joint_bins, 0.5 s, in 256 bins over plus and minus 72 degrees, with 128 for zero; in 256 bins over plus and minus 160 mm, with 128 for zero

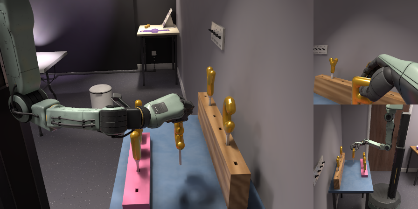R joints 13 -10 109 74 -65 -40, 511 149 265, 18 75 -64, 81 26 53, 24, tips 19 33 148, 31 77 150, 8 77 149, -14 51 67. Torso joints 775. Base. Camera 701 -693 670, -27 88 -39, 96 28 -4

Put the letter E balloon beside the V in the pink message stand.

166 127 127 136 92 117 22 128 128 128 128 128 128 128 128 128 128 128 128 128 128 128 128
